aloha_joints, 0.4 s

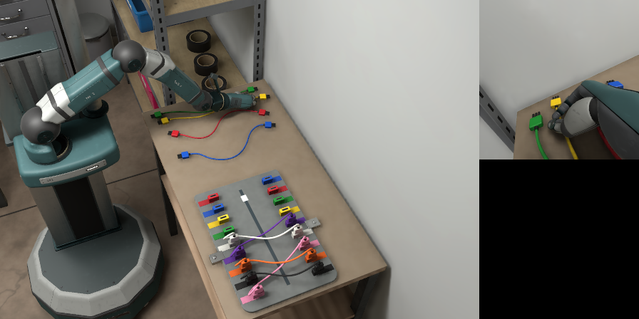R joints -95 58 90 -32 68, -43 733 12, -61 57 -55, 68 73 0, 0, tips 16 38 124, 16 55 125, 6 44 74. Torso joints 563. Base. Camera 1350 121 1434, -60 25 -76, 38 92 0
[-1.661, 1.012, 1.566, -0.553, 1.195, 0.00, 0.016, 0.038, 0.124, 0.016, 0.055, 0.125, 0.006, 0.044, 0.074, 0.563, 0.000, 0.000, 0.000]

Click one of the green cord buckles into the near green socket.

[-1.622, 1.011, 1.571, -0.556, 1.194, 0.00, 0.015, 0.038, 0.124, 0.016, 0.055, 0.126, 0.006, 0.044, 0.074, 0.563, 0.000, 0.000, 0.000]
